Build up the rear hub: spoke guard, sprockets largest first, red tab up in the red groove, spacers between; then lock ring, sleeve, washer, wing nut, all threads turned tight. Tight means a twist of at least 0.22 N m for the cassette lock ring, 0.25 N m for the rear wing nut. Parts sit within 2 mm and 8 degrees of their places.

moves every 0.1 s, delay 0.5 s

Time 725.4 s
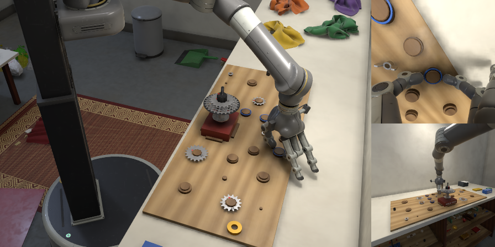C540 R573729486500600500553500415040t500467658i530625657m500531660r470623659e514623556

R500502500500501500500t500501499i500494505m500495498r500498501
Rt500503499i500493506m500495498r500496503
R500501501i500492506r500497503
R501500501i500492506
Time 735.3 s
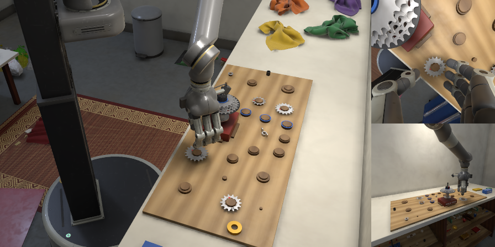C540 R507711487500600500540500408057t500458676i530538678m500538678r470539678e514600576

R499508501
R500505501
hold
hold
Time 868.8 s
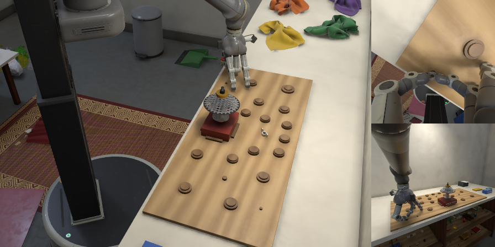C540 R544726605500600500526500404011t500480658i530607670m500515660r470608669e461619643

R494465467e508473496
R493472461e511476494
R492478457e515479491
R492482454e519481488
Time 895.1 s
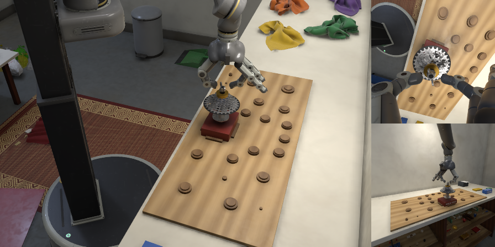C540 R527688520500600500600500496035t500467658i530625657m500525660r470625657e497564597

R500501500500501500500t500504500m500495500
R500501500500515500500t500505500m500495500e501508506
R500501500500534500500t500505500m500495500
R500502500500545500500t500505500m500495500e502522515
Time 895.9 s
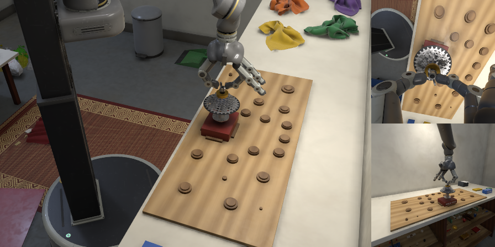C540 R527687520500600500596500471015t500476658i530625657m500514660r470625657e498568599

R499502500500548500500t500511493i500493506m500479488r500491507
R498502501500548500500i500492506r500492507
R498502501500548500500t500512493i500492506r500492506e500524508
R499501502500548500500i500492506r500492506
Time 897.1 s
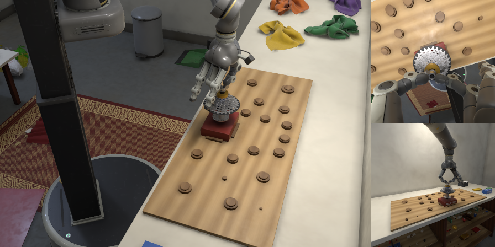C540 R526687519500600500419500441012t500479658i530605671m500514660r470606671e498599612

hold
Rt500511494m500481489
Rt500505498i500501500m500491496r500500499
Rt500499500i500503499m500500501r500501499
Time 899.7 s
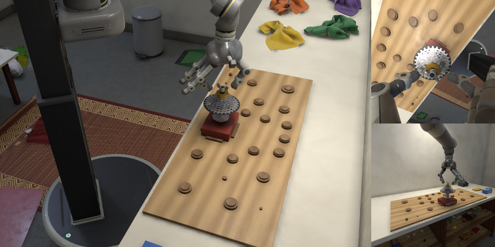C540 R526686520500600500401500486060t500458667i530625657m500541669r470624657e497604614

R514458497e501471492
R520459495e503472488
R525463494e505476484
R527468494e505480484
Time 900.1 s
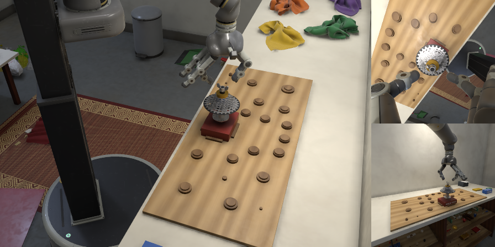C540 R526676520500600500401500486060t500458667i530625657m500541669r470624657e496595614

R524473494e505484485
R518479496e504488488
R510489498
R504497499
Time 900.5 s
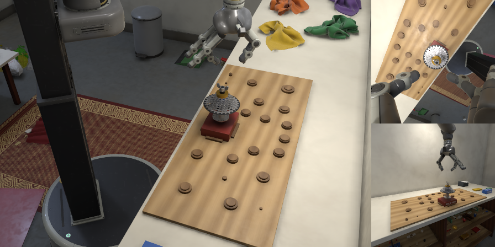C540 R533657518500600500401500486060t500457667i530625657m500541669r470624657e497584609

hold
hold
hold
hold
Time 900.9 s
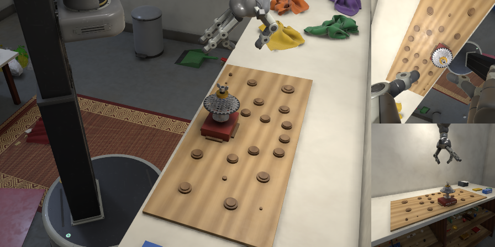C540 R542645516499600500401499486060t500457667i530625657m500541669r470624657e499579604

hold
hold
hold
hold
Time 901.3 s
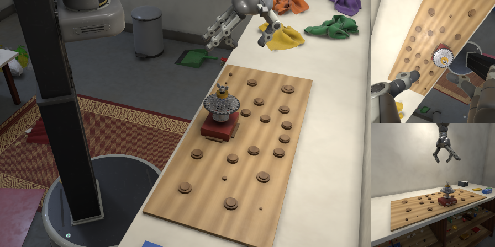C540 R543645515500600500401500486060t500457667i530625657m500541669r470624657e499579604

hold
hold
hold
hold
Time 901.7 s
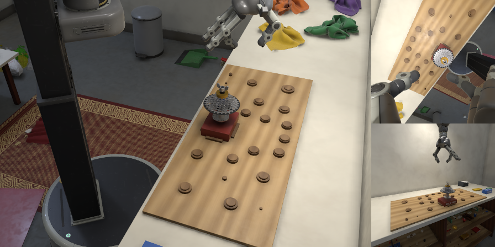C540 R543645515500600500401500486060t500457667i530625657m500541669r470624657e499579604

hold
hold
hold
hold
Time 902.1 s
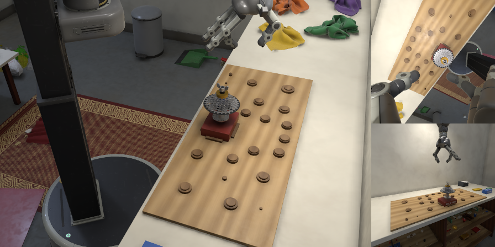C540 R543645515500600500401500486060t500457667i530625657m500541669r470624657e499579604

done
